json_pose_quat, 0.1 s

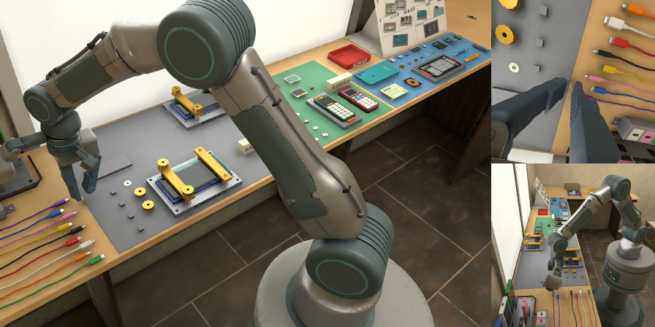R 617 49 37, 0 2 -100, 43 90 2, 13. Base. Camera 22 474 760, 30 -67 -68, -88 -47 6
{"arm": {"position": [0.617, 0.049, 0.037], "rotation": [0.001, -0.219, -0.976, -0.011], "gripper": 0.013}, "base": [0.000, 0.000, 0.000]}

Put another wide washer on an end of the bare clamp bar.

{"arm": {"position": [0.619, 0.048, 0.037], "rotation": [-0.007, -0.324, -0.946, -0.026], "gripper": 0.025}}
